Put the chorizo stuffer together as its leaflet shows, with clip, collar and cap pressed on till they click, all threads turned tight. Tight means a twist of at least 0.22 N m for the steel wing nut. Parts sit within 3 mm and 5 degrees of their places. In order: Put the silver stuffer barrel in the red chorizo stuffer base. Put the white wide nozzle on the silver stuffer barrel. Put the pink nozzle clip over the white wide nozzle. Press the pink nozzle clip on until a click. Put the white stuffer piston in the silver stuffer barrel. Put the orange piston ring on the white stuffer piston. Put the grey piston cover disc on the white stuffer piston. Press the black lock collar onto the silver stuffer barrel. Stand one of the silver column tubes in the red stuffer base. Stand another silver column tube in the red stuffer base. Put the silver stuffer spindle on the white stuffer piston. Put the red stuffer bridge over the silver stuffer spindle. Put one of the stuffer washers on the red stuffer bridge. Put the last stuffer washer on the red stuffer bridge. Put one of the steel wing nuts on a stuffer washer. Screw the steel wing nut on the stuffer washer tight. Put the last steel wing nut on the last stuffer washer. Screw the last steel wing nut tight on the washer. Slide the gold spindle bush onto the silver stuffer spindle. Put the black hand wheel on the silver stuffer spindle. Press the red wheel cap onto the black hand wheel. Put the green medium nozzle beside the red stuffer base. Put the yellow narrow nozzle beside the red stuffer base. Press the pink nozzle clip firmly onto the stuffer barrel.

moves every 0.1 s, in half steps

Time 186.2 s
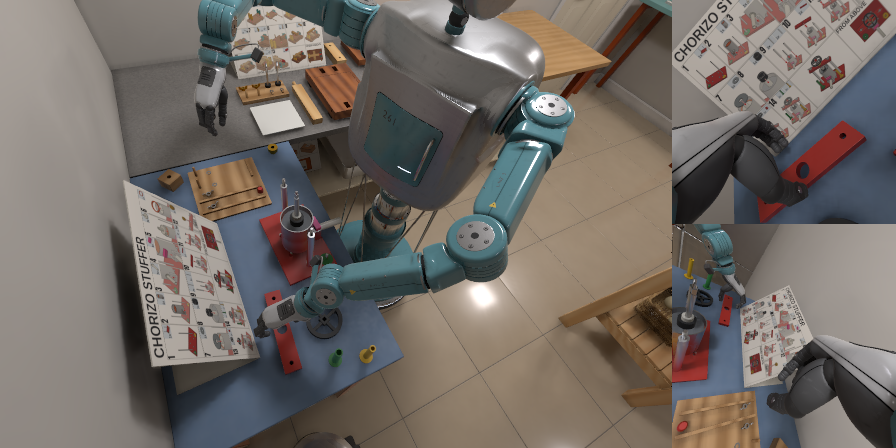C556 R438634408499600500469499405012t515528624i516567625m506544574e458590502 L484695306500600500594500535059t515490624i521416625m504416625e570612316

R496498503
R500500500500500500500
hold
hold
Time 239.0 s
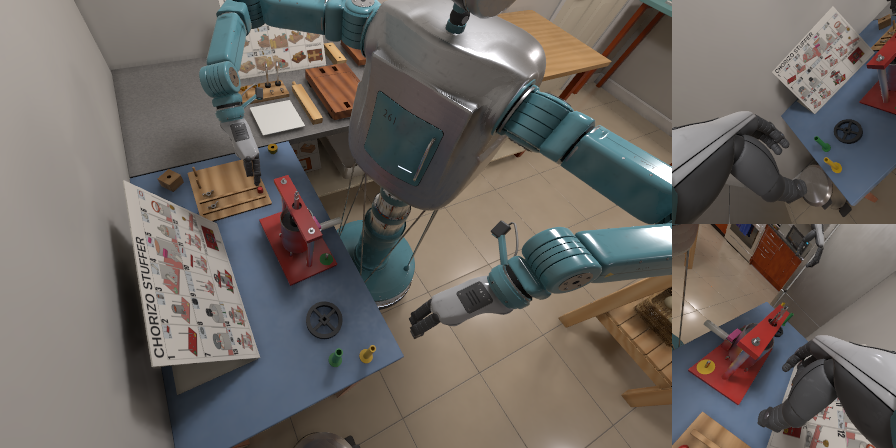C556 R456657393500600500544500410042t515507624i516584625m506543574e450596484 L555634292500600500593500535052t515487624i521420625m504420625e649586315

R409520519499472502500t500513500i500488500
R411524520499472502500t500512500i500488500
R419540517500474500500t500510500i499488500
R429558515502478501500t500509500i500488500e494522457
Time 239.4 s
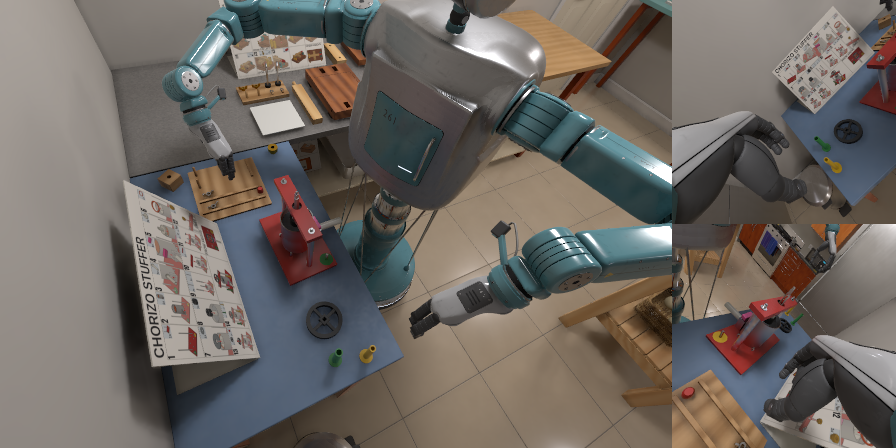C556 R438664397501600499560499420020t515521624i515569626m506543574e449600479 L555634292500600500593500536052t515487624i521420625m504420625e649586315

R444572511501484503500t500509500i500493500e494526455
R454580509499486502500t500510500i500494500e499534455
R460584510499488502500t500503499i500494499m500500499
R463582509501490503500t501513496i502483495m500500497
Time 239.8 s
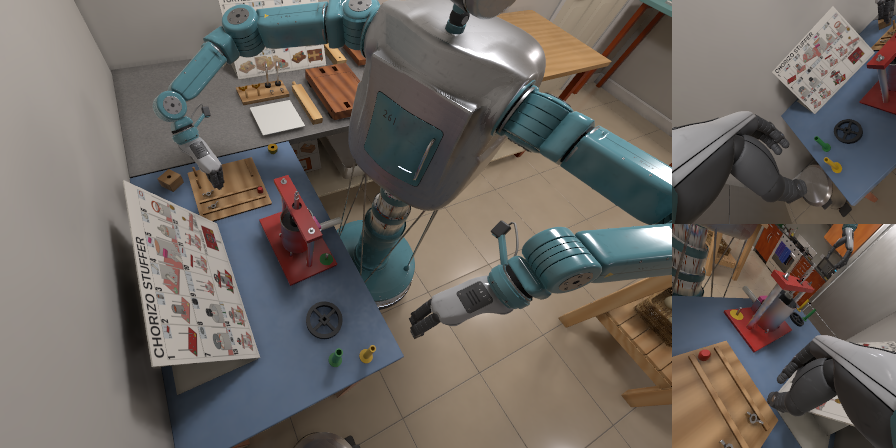C556 R429681399501600499568499427007t515530624i516560625m506543574e449608469 L555634292500600500593500536052t515487624i521420625m504420625e649586315

R471566506501492503500t500502500i500499500m500501500
R480548504499494502500t501507498i501495498m500500499
R490532502t500495502i499508502m500500502
R496524500t500497501m500500501
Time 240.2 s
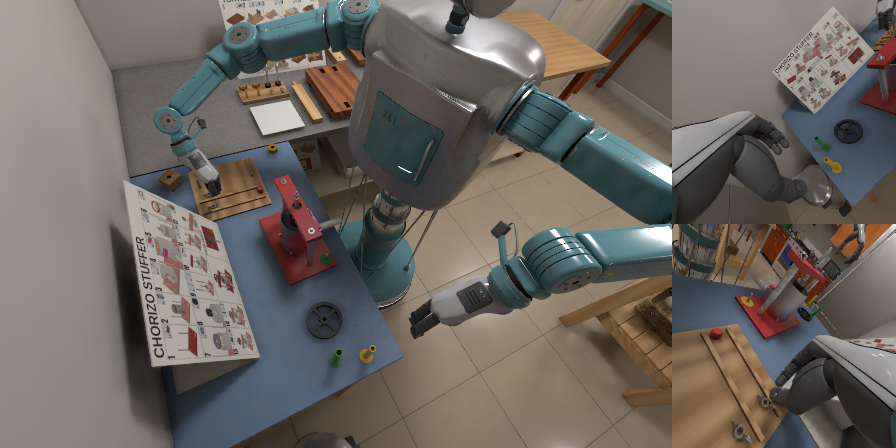C556 R425690400500600499571499429002t516534623i516557624m506543574e450614461 L555634292500600500593500536052t515487624i521420625m504420625e649586315

R498514499502500501500
R500510500
hold
hold
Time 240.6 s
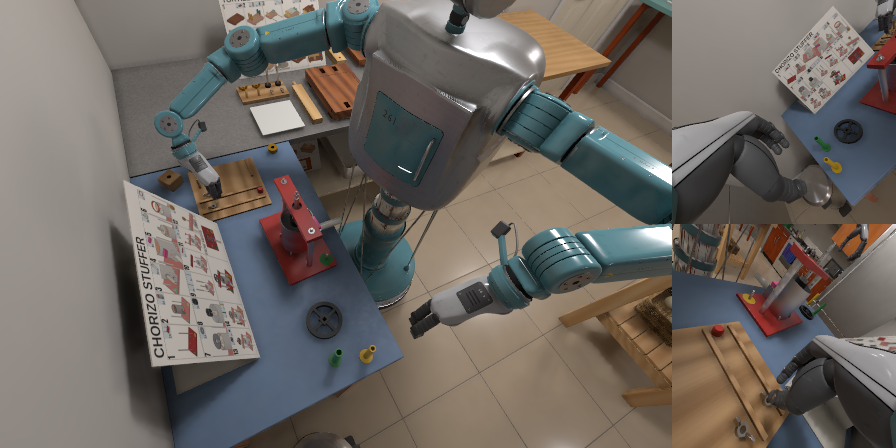C556 R425692400500600500571500429005t515532624i516561625m506544574e451616460 L555634292500600500593500536052t515487624i521420625m504420625e649586315

hold
R500522500
R500544500
R501548498
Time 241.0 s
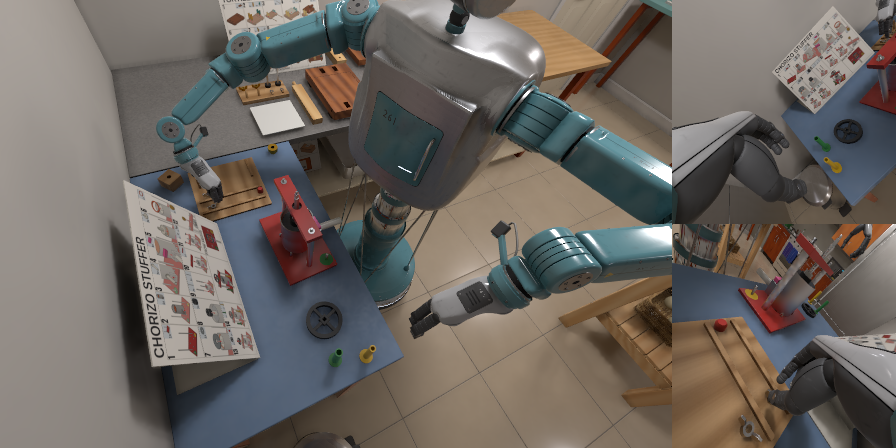C556 R425698400500600500571500429005t515532624i516561625m506544574e452618458 L555634292500600500593500536052t515487624i521420625m504420625e649586315

R500536500
R500524500
R500514500
R500508500
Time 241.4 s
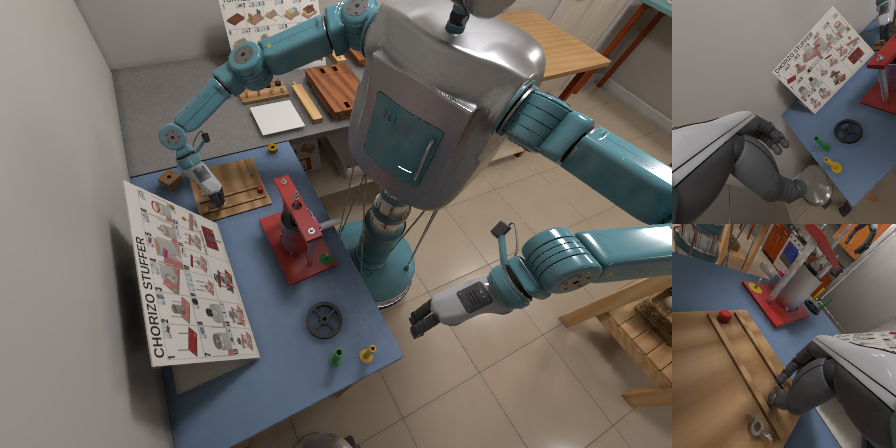C556 R425702400500600500571500429005t515532624i516561625m506544574e454622454 L555634292500600500593500535052t515487624i521420625m504420625e649586315

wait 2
R500500500
Ri499502501
Rt500504501i500498501
Rt500504500i500497500
Rt500505500i501495500
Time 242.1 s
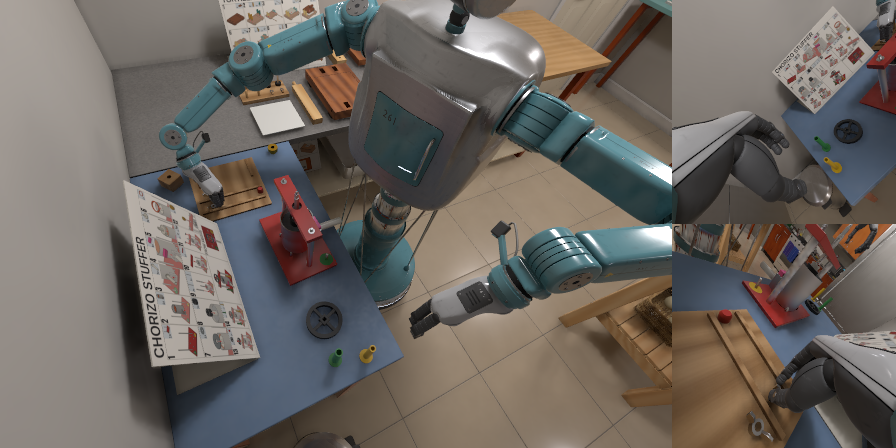C556 R425702400500600500571500429003t515533625i516559626m506544574e454622454 L555634292500600500593500536052t515487624i521420625m504420625e649586315

Rt500506500i501495500
Ri501495500
Rt499505500i500495500
R500488500t500503499i500497499
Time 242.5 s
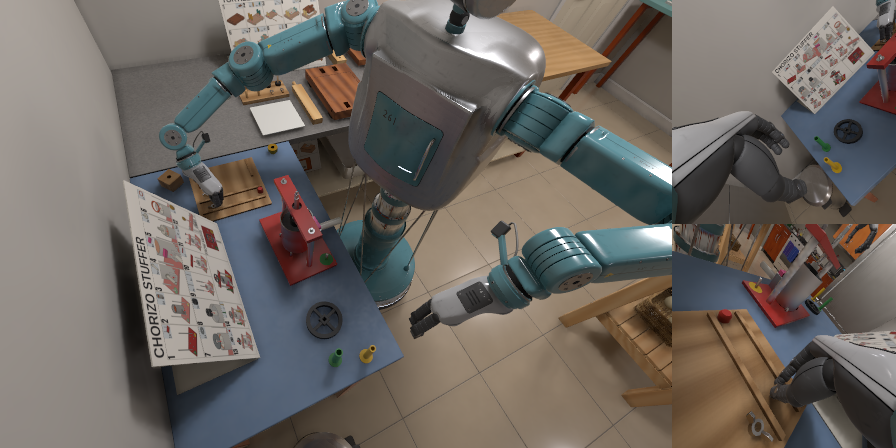C556 R425702400500600500571500429000t515539625i516554626m506544574e454622454 L555634292500600500593500536052t515487624i521420625m504420625e649586315

R501466498t500508497i501492497m500500498
R507438494500502500500t502513494i503487494m500500497e480454543
R522412486500506500500t502514494i503486494m500500497e477440558
R535398481499510497500t502514494i502486494m500500497e480438561
